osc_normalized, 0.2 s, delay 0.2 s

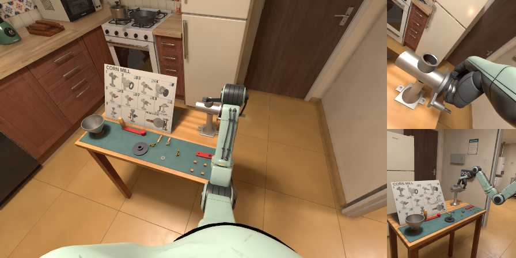R 700 221 172, 14 3 -99, 96 23 14, 31, tips 19 31 149, 30 81 150, 8 81 150, -13 52 68. Base. Head 31 49. Camera 97 41 739, 56 34 -75, 52 -85 0

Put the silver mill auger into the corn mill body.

[0.000, 0.000, 0.000, 0.000, 0.000, 0.000, 0.43, 0.000, 0.000, 0.000, 0.000, 0.000, 0.000, 0.008, 0.008, 0.002, 0.000, 0.000, 0.000, 0.000, 0.000, 0.000, 0.000, 0.000]
